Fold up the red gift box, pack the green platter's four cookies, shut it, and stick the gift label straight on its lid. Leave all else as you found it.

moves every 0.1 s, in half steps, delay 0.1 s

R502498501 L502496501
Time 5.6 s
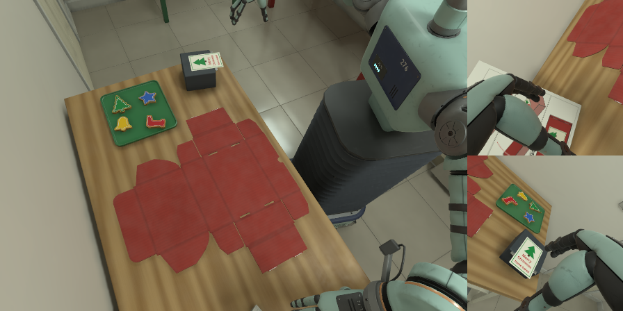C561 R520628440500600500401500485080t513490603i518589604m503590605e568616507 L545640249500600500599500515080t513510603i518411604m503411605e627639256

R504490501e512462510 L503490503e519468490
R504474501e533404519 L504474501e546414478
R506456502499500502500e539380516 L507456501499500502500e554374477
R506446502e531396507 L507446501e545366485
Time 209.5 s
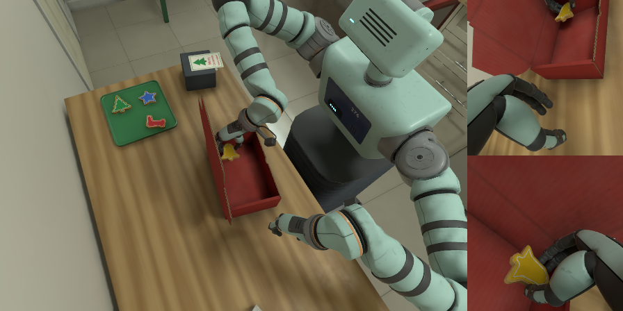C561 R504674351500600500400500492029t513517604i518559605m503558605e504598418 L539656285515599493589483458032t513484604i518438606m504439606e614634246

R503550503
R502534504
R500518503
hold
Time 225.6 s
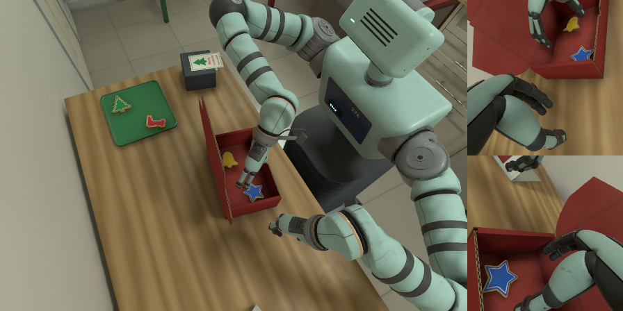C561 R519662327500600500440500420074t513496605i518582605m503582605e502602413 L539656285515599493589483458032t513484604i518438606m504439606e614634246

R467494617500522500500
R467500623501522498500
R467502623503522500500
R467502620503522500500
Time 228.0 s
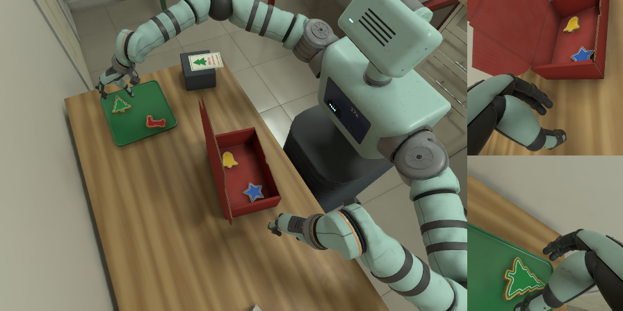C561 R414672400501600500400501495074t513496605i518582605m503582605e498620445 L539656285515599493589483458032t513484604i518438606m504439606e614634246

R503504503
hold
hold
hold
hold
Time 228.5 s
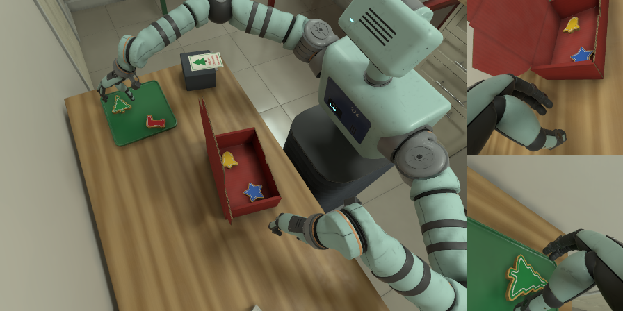C561 R413675400500600500400500495074t513496605i518582605m503582605e497621445 L539656285515599493589483458032t513484604i518438606m504439606e614634246

R504496498
hold
hold
hold
R503512503500502500500
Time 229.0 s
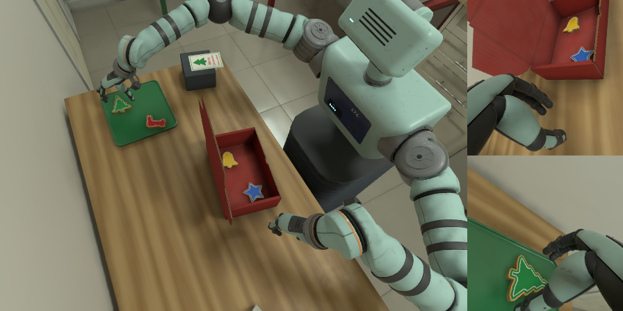C561 R413675399500600500400500495074t513496605i518582605m503582605e497621445 L539656285515599493589483458032t513484604i518438606m504439606e614634246

R502524501
R502526501
R504524501
R504522501
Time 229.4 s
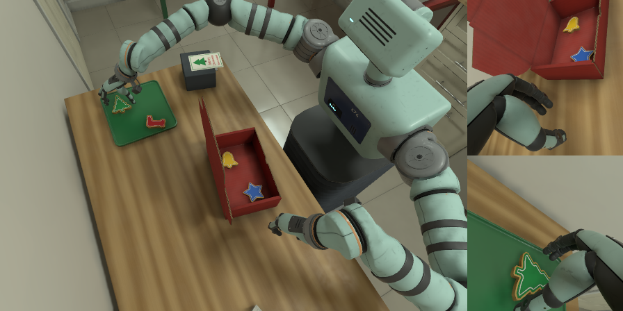C561 R413679400500600500400500496074t513496605i518582605m503582605e497623444 L539656285515599493589483458032t513484604i518438606m504439606e614634246

R503518500
hold
R502500501
hold
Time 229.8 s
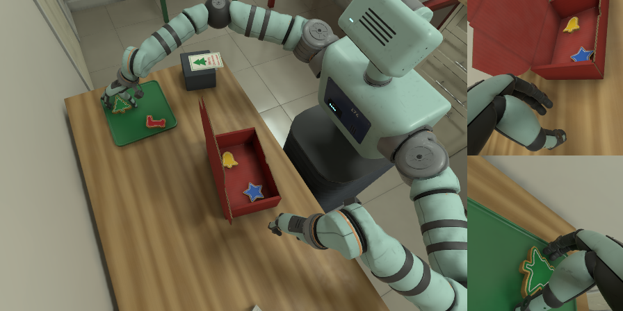C561 R413684399500600500400500496074t513496605i518582605m503582605e496625444 L539656285515599493589483458032t513484604i518438606m504439606e614634246

hold
Rt500502500i500497500m500497500
Rt500505500i500495500m500495500
hold
Rt500504500i500495500m500495500
Rt500504500i500495500m500495500
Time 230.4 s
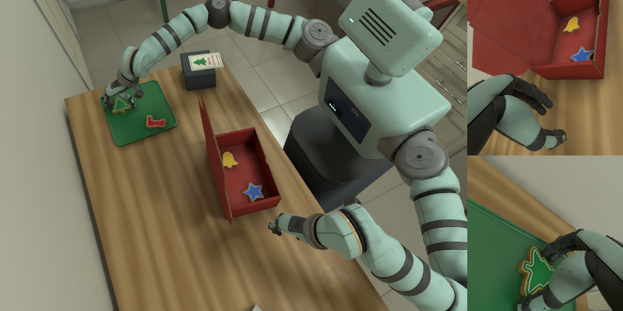C561 R413684400500600500400500496065t513500605i518577605m503578605e496625444 L539656285515599493589483458032t513484604i518438606m504439606e614634246

Rt500504500i500495500m500495500
Rt500504500i500495500m500495500
R504494501t500504500i500495500m500495500
R504474501t500499500i499500500m500495500
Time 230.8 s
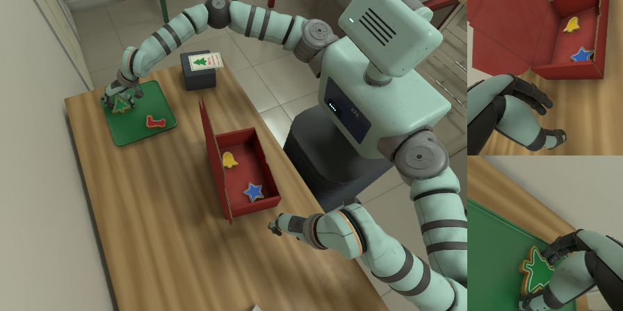C561 R413684400500600500400500496056t513504605i518572605m503573605e496625444 L539656285515599493589483458032t513484604i518438606m504439606e614634246

R504452501i500501500m500495500
R510436500500498500500m500495500
R524428499500496500500t500501500i500499500m501500500
R554436497500490500500t500507500i500496500m501500500e518458532
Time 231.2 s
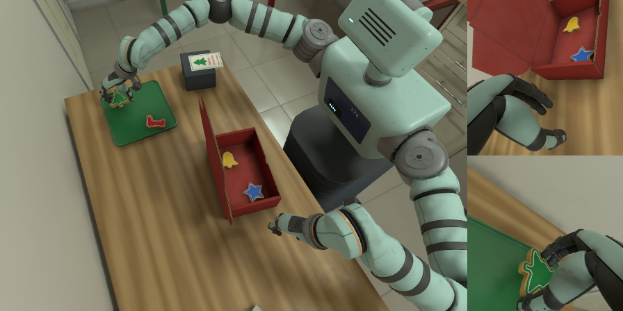C561 R415673399500600500400500495056t513502605i518573605m503568605e497621446 L539656285515599493589483458032t513484604i518438606m504439606e614634246

R582450497500484500500t500512500i500493500m500499500
R605468495500482500500t500512500i500493500m500497499
R617482492501480498500m499496499
R622488493500478497500t501511500i500492500m500494499
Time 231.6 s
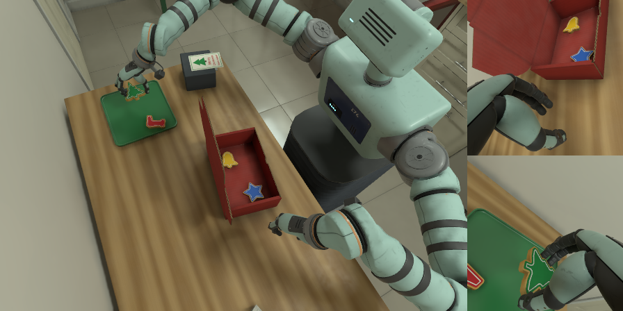C561 R433665398499600500401499483053t513505605i518571605m504569605e504613458 L539656285515599493589483458032t513484604i518438606m504439606e614634246

R622490493500476497500
R623490491500476497500t500510499i500492499m500494500
R621490490500476497500t500509499i500492499m500493500
R598492490500480497500t499502500i500496500m500497501
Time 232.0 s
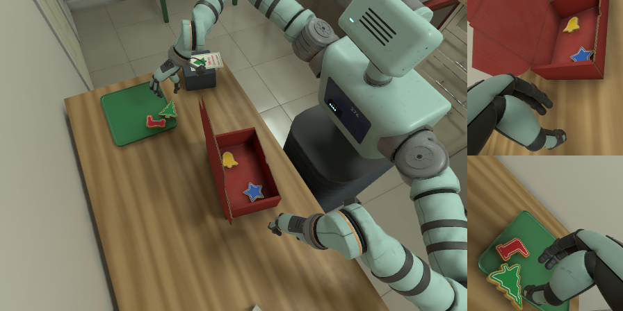C561 R459663396499600500406499466032t513517604i518561605m504562605e513611471 L539656285515599493589483458032t513484604i518438606m504439606e614634246

R551494495t499502501i500497501m500496501
R513498497t499502501i500497501m500496501
Rt500504500i500495500m500495500
Rt500506500i500494500m500494500
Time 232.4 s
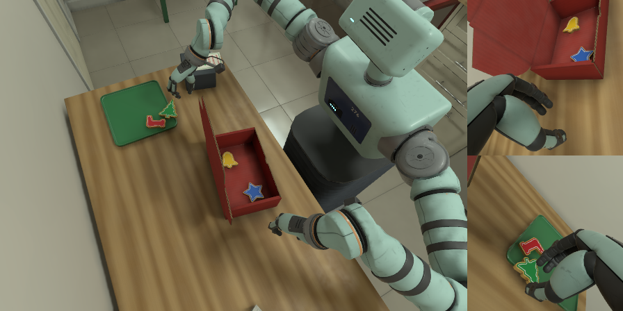C561 R469662395500600500408500460023t513521605i518557606m504557606e516610475 L539656285515599493589483458032t513484604i518438606m504439606e614634246

Rt500506500i500494500m500494500
Rt500505500i500494500m500494500
Rt500506500i500494500m500494500
Rt500506500i500494500m500494500
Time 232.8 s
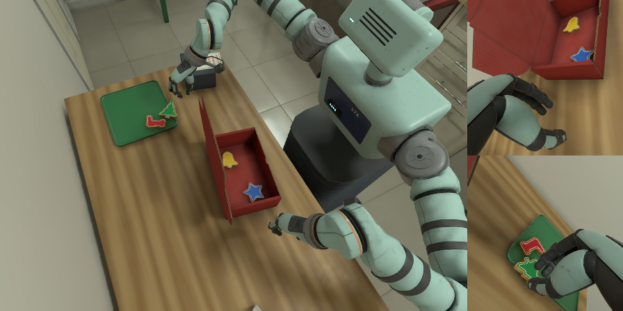C561 R469662395500600500408500460010t513527605i518550606m504550606e516610475 L539656285515599493589483458032t513484604i518438606m504439606e614634246

Rt500506500i500494500m500494500
R500498500t500499500i500499500m500502500
R483502499501498498500t500492499i500510499m500510499
R460508496503498497500t500486499i500516499m500514499
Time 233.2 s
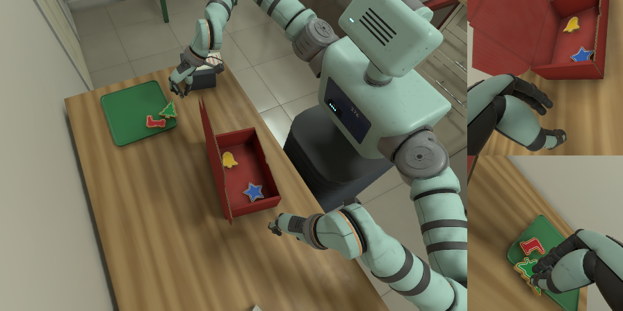C561 R468662395500600500408500460002t513531605i518545606m504546606e516610475 L539656285515599493589483458032t513484604i518438606m504439606e614634246

R448514494502498494500t500483500i500520500m500516500
R445518494502496494500t500481500i500521499m500518500
R454526496504496495500t500481500i500519499m500520500
R466534498503498497500t500485500i500514499m500516500
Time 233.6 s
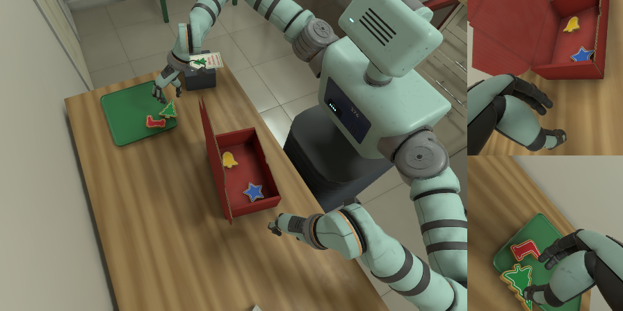C561 R456666394505600502409505458043t513512605i518568606m503567605e511612470 L539656285515599493589483458032t513484604i518438606m504439606e614634246

R480536499
R493534499
R500522500m500501500
R502506501500500500500
